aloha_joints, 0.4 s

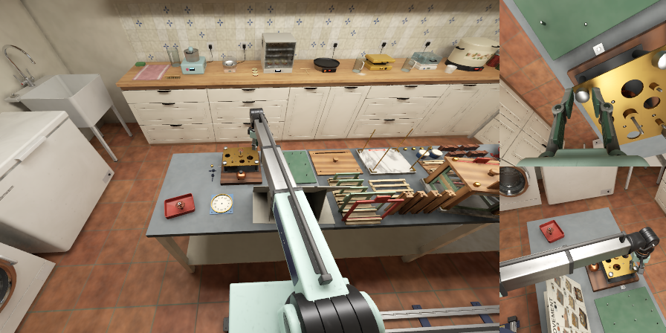R joints -6 86 213 213 0 -86 -59, 929 92 110, 0 0 -100, -91 42 0, 32. Torso joints 711. Base. Head -2 48. Camera 34 167 900, 67 -3 -74, -4 -100 0
[-0.104, 1.499, 0.213, 0.213, 0.004, -1.497, -1.038, 0.33, 0.711, 0.000, 0.000, 0.000, -0.043, 0.831]

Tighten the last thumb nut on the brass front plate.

[-0.104, 1.499, 0.213, 0.213, 0.000, -1.498, -1.875, 0.33, 0.711, 0.000, 0.000, 0.000, -0.043, 0.831]
